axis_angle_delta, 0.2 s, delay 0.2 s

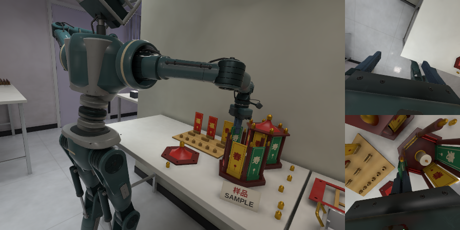R 405 -518 181, 0 1 -100, -62 -79 -1, 3. L 378 388 380, 1 -1 -100, 0 -100 1, 110. Base. Camera -456 -720 463, 80 54 -27, 58 -81 9

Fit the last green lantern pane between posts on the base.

right position: -0.8 -0.7 -2.2; rotation: -0.68 0.45 -0.57 0.1; gripper: 0.0
left position: 0.0 0.0 0.0
